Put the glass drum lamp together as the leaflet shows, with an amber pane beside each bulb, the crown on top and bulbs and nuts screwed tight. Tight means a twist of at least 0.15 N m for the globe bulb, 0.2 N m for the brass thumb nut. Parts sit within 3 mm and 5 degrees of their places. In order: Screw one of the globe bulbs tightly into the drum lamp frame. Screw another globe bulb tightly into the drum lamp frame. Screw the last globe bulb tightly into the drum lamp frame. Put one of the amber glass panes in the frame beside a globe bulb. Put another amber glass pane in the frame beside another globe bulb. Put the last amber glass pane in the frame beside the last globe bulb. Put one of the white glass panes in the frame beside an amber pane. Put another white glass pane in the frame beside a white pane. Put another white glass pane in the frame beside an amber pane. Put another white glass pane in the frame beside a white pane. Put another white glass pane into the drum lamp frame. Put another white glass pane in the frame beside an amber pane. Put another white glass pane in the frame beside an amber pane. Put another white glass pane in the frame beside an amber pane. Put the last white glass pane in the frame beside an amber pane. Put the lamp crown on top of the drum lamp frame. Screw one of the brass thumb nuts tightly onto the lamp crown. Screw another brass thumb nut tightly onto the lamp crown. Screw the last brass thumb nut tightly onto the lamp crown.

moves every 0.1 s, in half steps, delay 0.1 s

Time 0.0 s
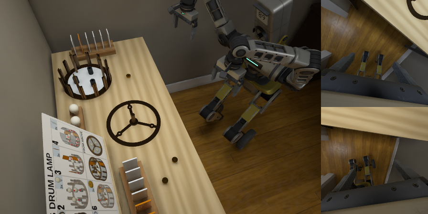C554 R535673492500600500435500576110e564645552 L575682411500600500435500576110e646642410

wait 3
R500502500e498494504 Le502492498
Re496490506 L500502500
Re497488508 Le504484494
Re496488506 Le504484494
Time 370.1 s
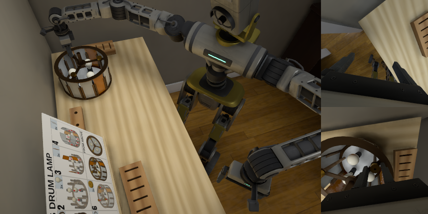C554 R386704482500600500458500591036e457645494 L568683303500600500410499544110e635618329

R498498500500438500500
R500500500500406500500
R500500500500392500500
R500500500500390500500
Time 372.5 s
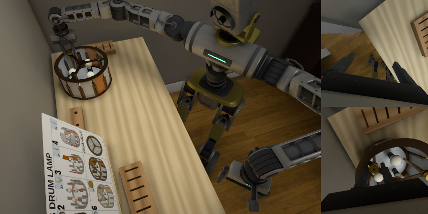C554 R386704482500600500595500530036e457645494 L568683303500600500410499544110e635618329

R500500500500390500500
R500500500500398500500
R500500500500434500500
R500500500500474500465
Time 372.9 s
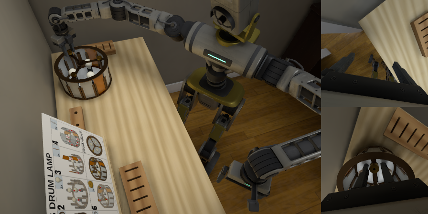C554 R386704482500600500544500590036e457645494 L568683303500600500410499544110e635618329

hold
hold
hold
R500500500500544500500
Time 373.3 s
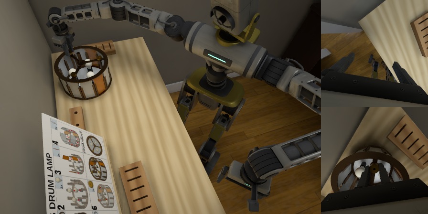C554 R386704482500600500533500594025e457645494 L568683303500600500410499544110e635618329

R500500500500588500500
R500500500500604500500
R500500500500606500500
R502500500500606500500
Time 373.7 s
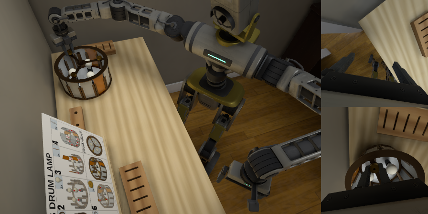C554 R386704482500600500587500550025e457645494 L568683303500600500410499544110e635618329

R502502502500606500500
R502502502500604500500
R502502502500604498500
R502502502500606498500
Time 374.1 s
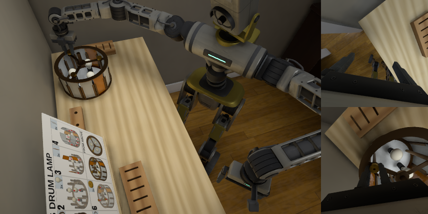C554 R385704482500600500599500484025e457645494 L568683302500600500410499544110e635618329

R502502502500606500500
R504502502500606498500
R504502502500604498500
R504502500500604498500
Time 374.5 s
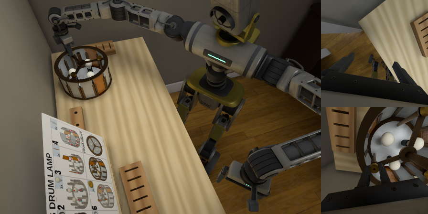C554 R385704482500600500558500418025e457645494 L568683302500600500410500544110e635618329

R504502500500606498500
R504502500500606498500
R504502500498604498500
R504502500498604498500
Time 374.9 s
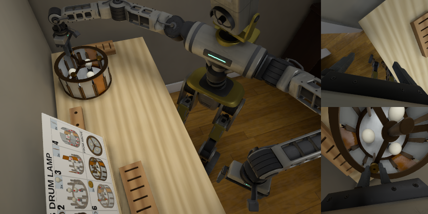C554 R385704482499600500483500401025e457645494 L568683303500600500410500544110e635618329

R504502500498606498500
R504502498500606498500
R504502498500604498500
R504502498498604498500
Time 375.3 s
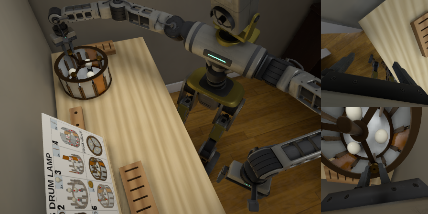C554 R385704482500600500418500442025e457645494 L568683303500600500410500544110e635618329

R504502498498604498500
R504502498498606498500
R504502498498606498500
R502502498498604498500
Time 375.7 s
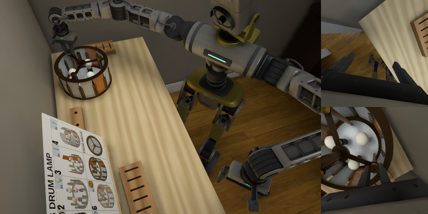C554 R385704482500600500401500517025e457645494 L568683303500600500410499544110e635618329

R502502498498604498500
R502502498498606498500
R502502498498598498500
R502502498500562498500
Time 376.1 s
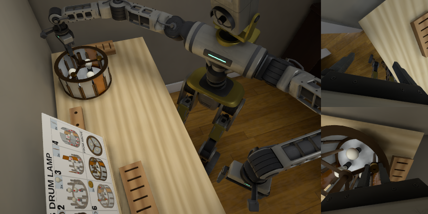C554 R386704482500600500442500581025e457645494 L568683303500600500410499544110e635618329

R502502498500524500511
hold
R500500500498498498500
R500498502498488498500
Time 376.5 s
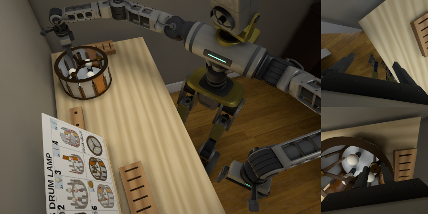C554 R386704482500600500458500591036e457645495 L568683303500600500410499544110e635618329

R500500500500472500500
R500500500500438502500
R500500500500406500500
R500500500500392500500
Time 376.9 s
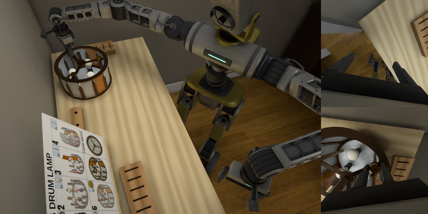C554 R386704482500600500430500572036e457645494 L568683303500600500410499544110e635618329

R500500498500390500500
R500500500500388502500
R500502500500388502500
R500500502500390500500
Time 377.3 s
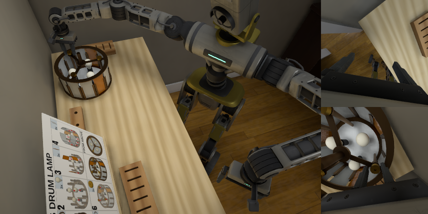C554 R386704482500600500400500497036e457645494 L568683303500600500410499544110e635618329

R500500500500390500500
R498500500500388500500
R498500500500388502500
R500500498500390502500
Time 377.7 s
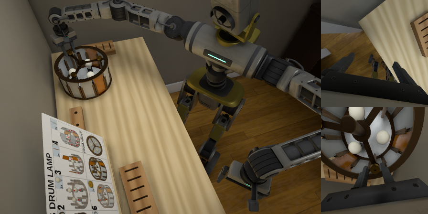C554 R386704482500600500435500424036e457645494 L568683303500600500410499544110e635618329

R500500500500390500500
R500500500500390500500
R500500500500388500500
R500500502500388502500
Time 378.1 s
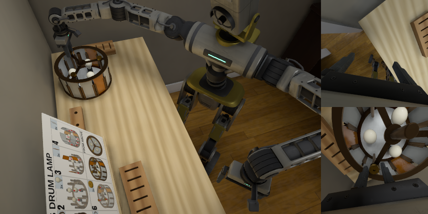C554 R386704482500600500511500401036e457645494 L568683303500600500410499544110e635618329

R500500500500390500500
R500500500500390500500
R500500498500388500500
R500500500500388502500
